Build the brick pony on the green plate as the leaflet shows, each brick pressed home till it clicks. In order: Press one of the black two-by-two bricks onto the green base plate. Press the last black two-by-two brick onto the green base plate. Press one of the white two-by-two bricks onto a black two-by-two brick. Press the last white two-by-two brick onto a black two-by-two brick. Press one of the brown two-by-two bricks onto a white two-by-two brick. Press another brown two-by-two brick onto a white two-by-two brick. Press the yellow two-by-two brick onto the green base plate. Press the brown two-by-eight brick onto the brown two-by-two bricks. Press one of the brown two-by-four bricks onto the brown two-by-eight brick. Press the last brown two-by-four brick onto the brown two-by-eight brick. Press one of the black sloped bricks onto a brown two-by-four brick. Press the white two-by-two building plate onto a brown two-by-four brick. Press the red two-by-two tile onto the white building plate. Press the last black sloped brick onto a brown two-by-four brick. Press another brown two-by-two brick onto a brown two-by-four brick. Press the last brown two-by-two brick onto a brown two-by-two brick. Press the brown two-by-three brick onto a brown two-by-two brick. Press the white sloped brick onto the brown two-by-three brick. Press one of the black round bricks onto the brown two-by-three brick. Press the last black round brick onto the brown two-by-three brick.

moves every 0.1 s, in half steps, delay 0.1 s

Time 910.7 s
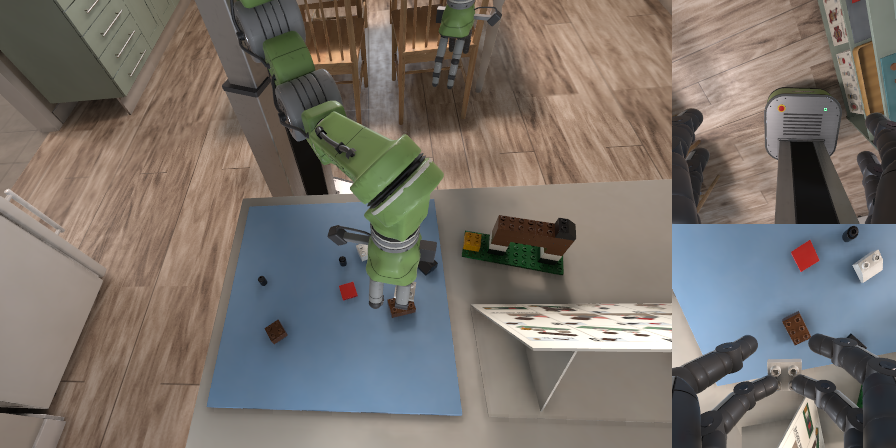C556 R509636314500600499526501597040t519472646i518528647m482514643r482487643e476599379 L554645462500600500457500410126t518574647i518426647m482426647r482574647e497599512

R597488547
R599490548501502498500
R597494547
R597496546501502498500
R599496546
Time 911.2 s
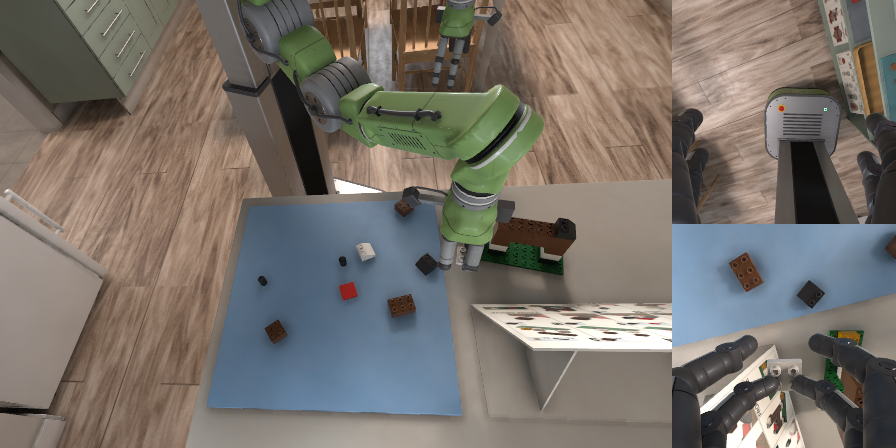C556 R535635326500600500527500596040t519472646i518528647m482514643r482487643e489597382 L554645462500600500457500410126t518574647i518426647m482426647r482574647e497599512

R599498548501502498500
R595500547
R591502546
R585502544499502498500
R568506538
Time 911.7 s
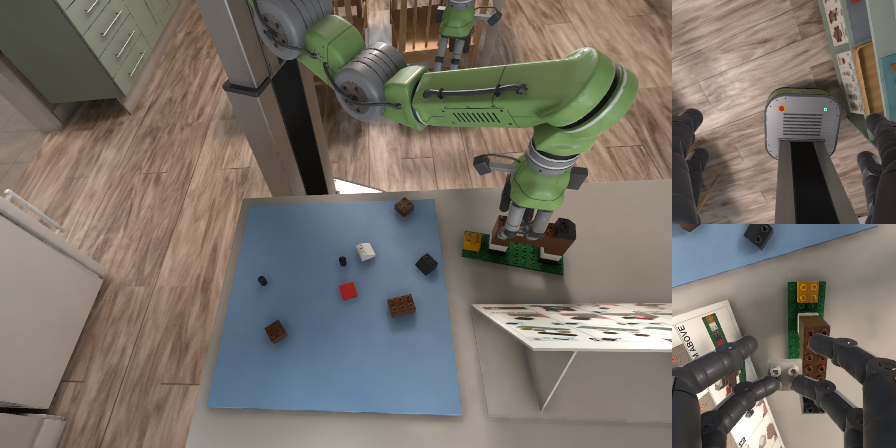C556 R561636338500600500529500596040t519472646i518528647m482514643r482487643e503594384 L554645462500600500457500410126t518574647i518426647m482426647r482574647e497599512

R554508531
R532510519
R516510511
Re501478502
R499500502
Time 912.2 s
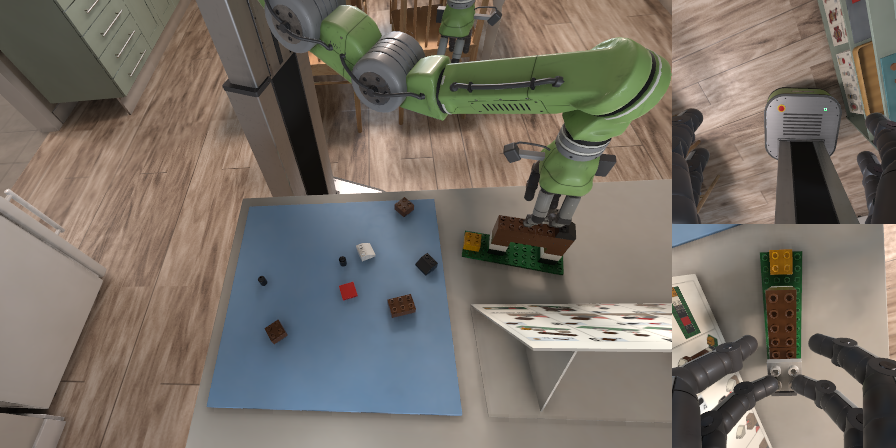C556 R570638342500600500529500596040t519472646i518528647m482514643r482487643e508593385 L554645463500600500457500410126t518574647i518426647m482426647r482574647e497599512

hold
Re500476500
Re500476500
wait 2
R496498501
Re500476500
hold
Re502474501
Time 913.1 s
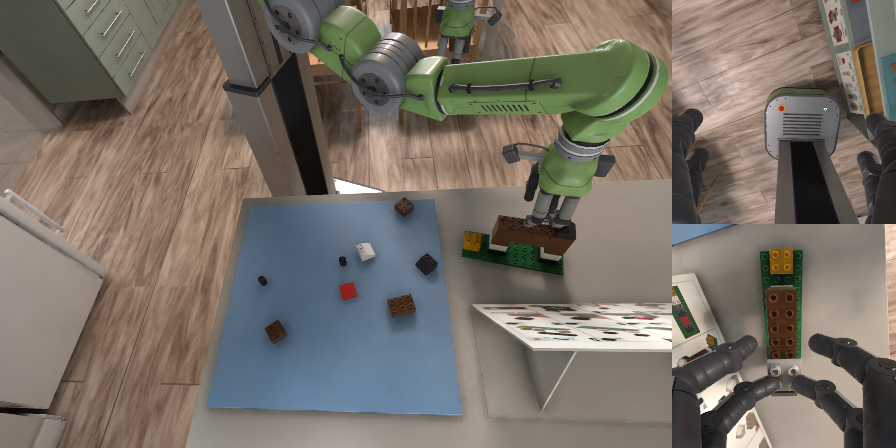C556 R569638342501600500529500596040t519472646i518528647m482514643r482487643e507593385 L554645463500600500457500410126t518574647i518426647m482426647r482574647e497599512

Re502474501
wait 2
R500510500
R500520500500502500500
R500524500
R500520500
R499516502
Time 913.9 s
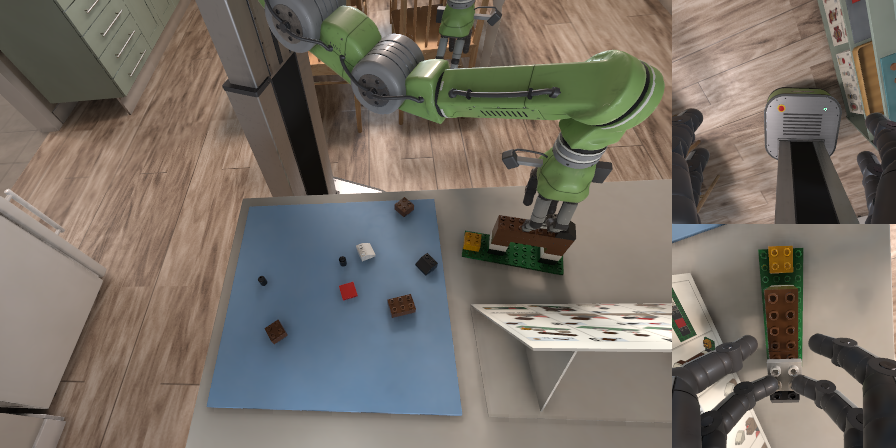C556 R570643342500600500530500595040t519472646i518528647m482514643r482487643e507594385 L554645463500600500457500410126t518574647i518426647m482426647r482574647e497599512

R499510502
hold
hold
hold
R498500501
R498502499500498500500
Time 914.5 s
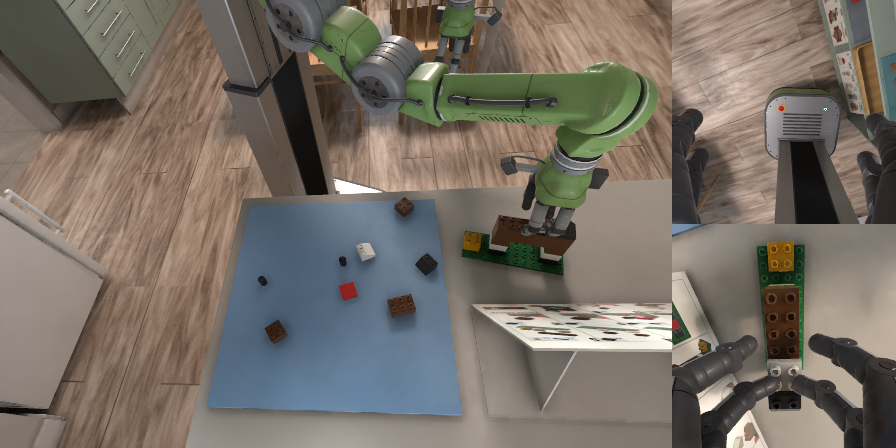C556 R570645342501600500530500595040t519472646i518528647m482514643r482487643e507595386 L554645463500600500457500410126t518574647i518426647m482426647r482574647e497599512

R498504499
R499504502
R499510502
R499516502499500502500
R497524503
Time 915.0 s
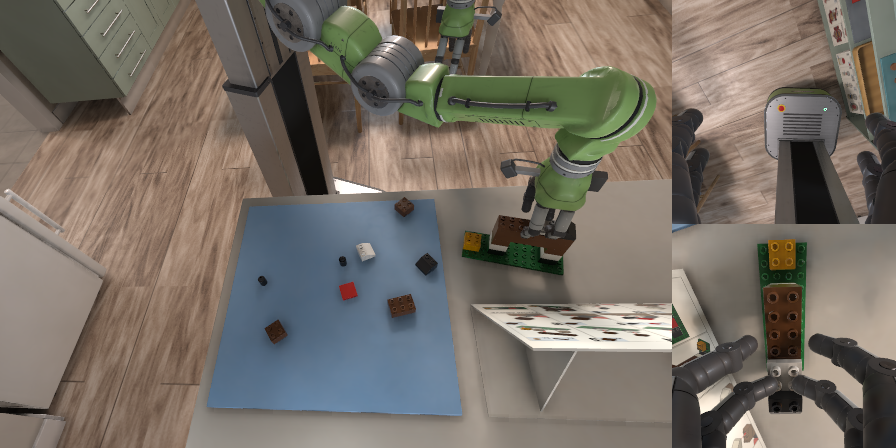C556 R570647341500600500529500596040t519472646i518528647m482514643r482487643e508594385 L554645463500600500457500410126t518574647i518426647m482426647r482574647e497599512

R497528503503500505500
R497524503
R498520501
R496508501502500501500
R495494503500500500500m500492498r500508498
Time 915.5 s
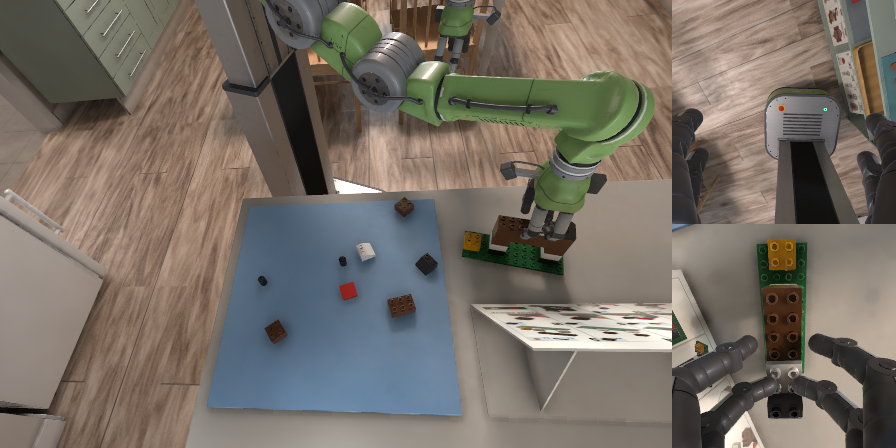C556 R570648342500600500529500596040t519472646i518528647m482514642r482486642e508594385 L554645463500600500457500410126t518574647i518426647m482426647r482574647e497599511

R497492503500500500500
hold
hold
R495494503
hold
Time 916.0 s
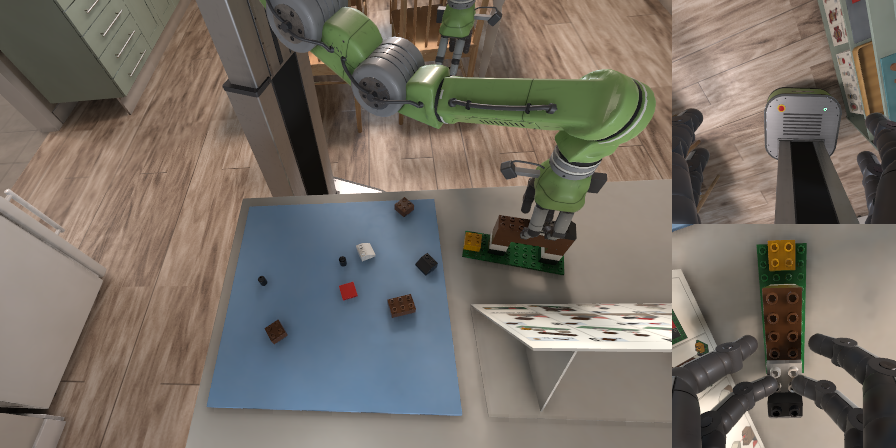C556 R570647342500600500529500596040t519472646i518528647m482514643r482486643e507595386 L554645463500600500457500410126t518574647i518426647m482426647r482574647e497599512

hold
hold
Rm500506499r500494499
hold
Rm500506498r500494498
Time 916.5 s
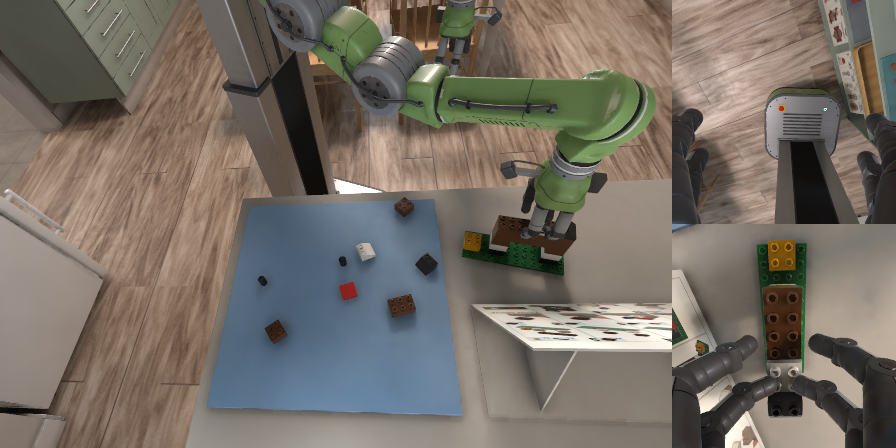C556 R570647341500600500529500596040t519472646i518528647m482517642r482483642e507595385 L554645462500600500457500410126t518574647i518426647m482426647r482574647e497599512

Rm500511502r500489502
Rm500511503r500489503
Rm500506503r500494503
Rm500503502r500497502
Rm500502502r500498502
hold
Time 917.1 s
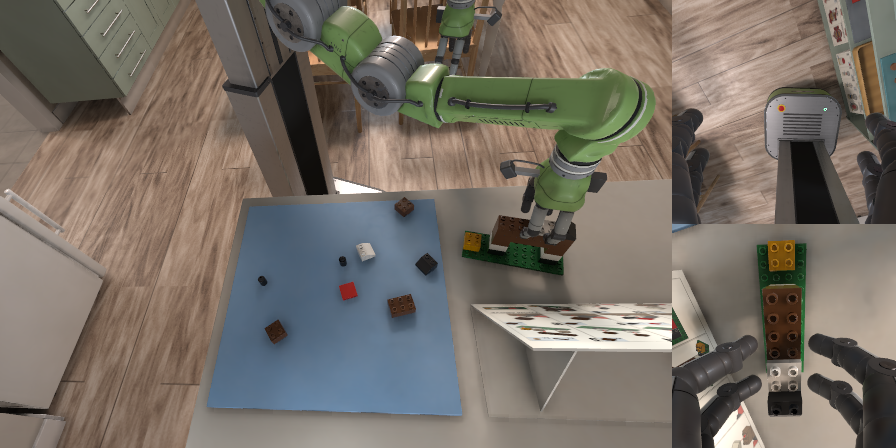C556 R570647342500600500529500596040t519472646i518528647m482529646r482471646e507595385 L554645462500600500457500410126t518574647i518426647m482426647r482574647e497599512

hold
R495488503t500501500i500498499m500499500r500501500
R487480501t500506499i500491498m500492499r500508499
R469472498500498500500t500501500i500498500m500498500r500501500
R448470494500494500500t500499501i500503501r500500501
R424474491500490500500t500497501
